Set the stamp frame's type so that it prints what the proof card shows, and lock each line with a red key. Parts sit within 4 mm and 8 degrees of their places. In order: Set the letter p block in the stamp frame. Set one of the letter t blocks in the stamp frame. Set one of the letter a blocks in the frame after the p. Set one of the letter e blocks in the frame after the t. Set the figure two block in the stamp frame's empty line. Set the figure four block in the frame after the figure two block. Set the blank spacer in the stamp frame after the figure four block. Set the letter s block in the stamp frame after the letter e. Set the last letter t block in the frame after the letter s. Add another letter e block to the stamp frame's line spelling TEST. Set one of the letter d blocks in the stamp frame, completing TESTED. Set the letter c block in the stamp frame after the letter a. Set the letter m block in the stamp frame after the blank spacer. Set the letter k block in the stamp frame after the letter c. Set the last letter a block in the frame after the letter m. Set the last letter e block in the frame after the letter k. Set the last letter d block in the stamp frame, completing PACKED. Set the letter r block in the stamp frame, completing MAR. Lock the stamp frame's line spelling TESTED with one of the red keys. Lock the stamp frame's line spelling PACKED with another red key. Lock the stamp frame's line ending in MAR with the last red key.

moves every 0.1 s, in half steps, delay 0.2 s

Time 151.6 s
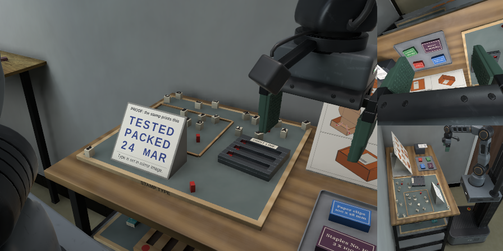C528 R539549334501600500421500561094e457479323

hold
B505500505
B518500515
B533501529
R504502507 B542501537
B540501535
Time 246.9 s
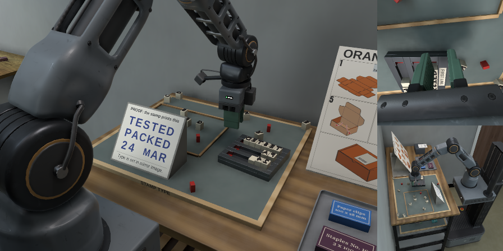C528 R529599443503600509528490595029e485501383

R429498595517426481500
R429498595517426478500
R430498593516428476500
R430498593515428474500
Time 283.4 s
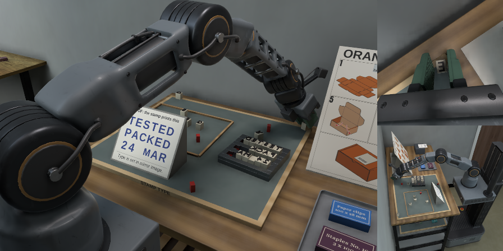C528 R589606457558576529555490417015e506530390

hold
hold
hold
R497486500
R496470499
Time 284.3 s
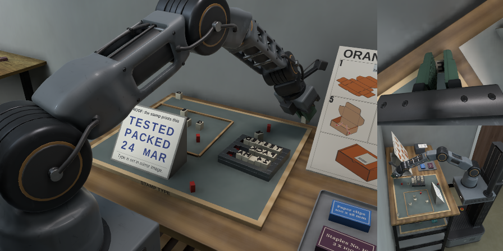C528 R585598456558576529555490417015e503522388

R392498471504500504500
R386504468504500504500
R381506469504502504500
R382506470504502504500
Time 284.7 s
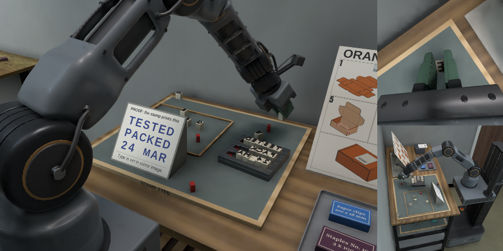C528 R564596451557576531554494416015e492506384

R386504468504502504500
R395508471
R421524478502500504500
R448538486
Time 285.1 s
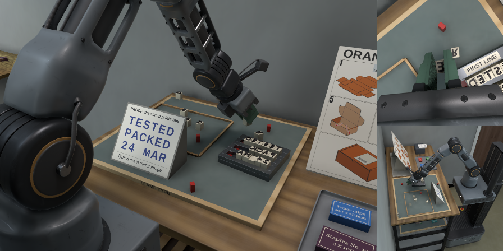C528 R539597444556576534554498416015e481496380

R474540493
R490532496
R499518499
hold
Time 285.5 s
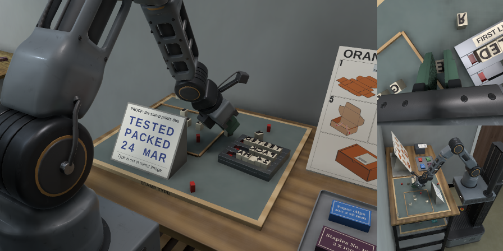C528 R532605442555577534554499416015e480498383

hold
hold
R503502500501500501500
R504506498
R503506500501502501500
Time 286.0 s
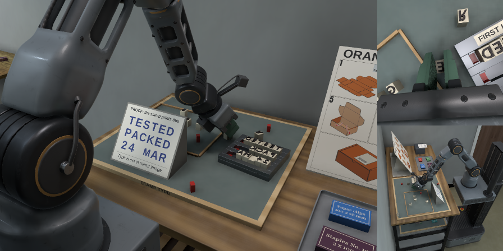C528 R532605442554577534554500416015e480498383

R500504500
R500502500
hold
hold
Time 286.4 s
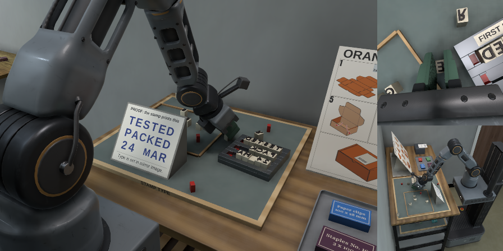C528 R533607442554577534553501415015e480499384

R500500500500500500510
hold
hold
hold
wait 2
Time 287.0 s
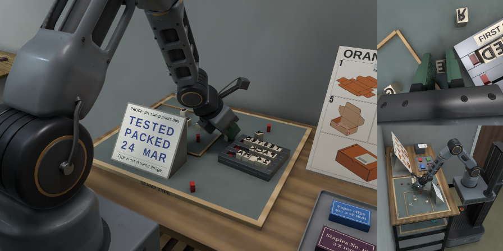C528 R533607442554577534553501415025e481499384

R500492500
R500476500
R500460500503504503500
R499450501506512511500
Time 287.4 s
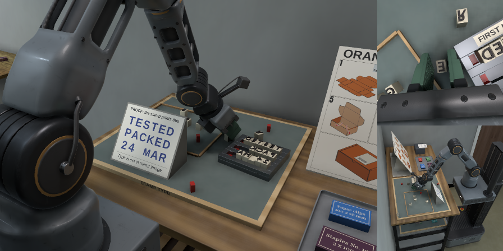C528 R533604442554577534553501415025e480498383

R499458501508524521504
R497478503510534528500
R497496503510538531500
R497502503510544533500
